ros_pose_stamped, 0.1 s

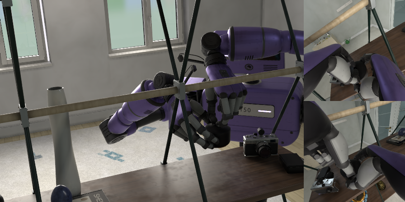R 702 -22 106, -5 76 -64, 100 7 0, 97, tips 26 17 218, 41 141 219, 11 140 219, -18 76 98, -39 74 89. L 697 -11 151, 9 -8 -99, -69 -72 -1, 2, tips 29 -61 195, 31 -101 197, 11 -79 110, -18 -75 98, -39 -73 89. Camera 2159 404 742, -86 -41 -30, -41 91 -6
right_pose: {position: {x: 0.7024, y: -0.0222, z: 0.1061}, orientation: {x: -0.618, y: -0.663, z: -0.289, w: 0.308}}
right_gripper: {position: 0.0967}
right_thumb: {thumb_x: 0.0261, thumb_y: 0.0174, thumb_z: 0.2178}
right_index: {index_x: 0.0412, index_y: 0.1406, index_z: 0.2194}
right_middle: {middle_x: 0.0111, middle_y: 0.1402, middle_z: 0.2193}
right_ring: {ring_x: -0.0175, ring_y: 0.0757, ring_z: 0.0981}
right_little: {little_x: -0.0390, little_y: 0.0736, little_z: 0.0891}
left_pose: {position: {x: 0.6975, y: -0.0109, z: 0.1508}, orientation: {x: 0.925, y: -0.374, z: 0.058, w: 0.020}}
left_gripper: {position: 0.0025}
left_thumb: {thumb_x: 0.0291, thumb_y: -0.0610, thumb_z: 0.1954}
left_index: {index_x: 0.0309, index_y: -0.1007, index_z: 0.1974}
left_middle: {middle_x: 0.0114, middle_y: -0.0786, middle_z: 0.1097}
left_ring: {ring_x: -0.0175, ring_y: -0.0751, ring_z: 0.0980}
left_little: {little_x: -0.0385, little_y: -0.0730, little_z: 0.0892}

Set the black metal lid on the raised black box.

right_pose: {position: {x: 0.7023, y: -0.0225, z: 0.1078}, orientation: {x: -0.618, y: -0.663, z: -0.289, w: 0.309}}
right_gripper: {position: 0.0819}
right_thumb: {thumb_x: 0.0288, thumb_y: 0.0375, thumb_z: 0.2167}
right_index: {index_x: 0.0404, index_y: 0.1310, index_z: 0.2191}
right_middle: {middle_x: 0.0111, middle_y: 0.1317, middle_z: 0.2178}
right_ring: {ring_x: -0.0178, ring_y: 0.0762, ring_z: 0.0979}
right_little: {little_x: -0.0380, little_y: 0.0730, little_z: 0.0894}
left_pose: {position: {x: 0.6972, y: -0.0108, z: 0.1511}, orientation: {x: 0.925, y: -0.374, z: 0.058, w: 0.020}}
left_gripper: {position: 0.0000}
left_thumb: {thumb_x: 0.0291, thumb_y: -0.0620, thumb_z: 0.1954}
left_index: {index_x: 0.0309, index_y: -0.0997, index_z: 0.1974}
left_middle: {middle_x: 0.0114, middle_y: -0.0786, middle_z: 0.1096}
left_ring: {ring_x: -0.0182, ring_y: -0.0752, ring_z: 0.0978}
left_little: {little_x: -0.0385, little_y: -0.0730, little_z: 0.0902}
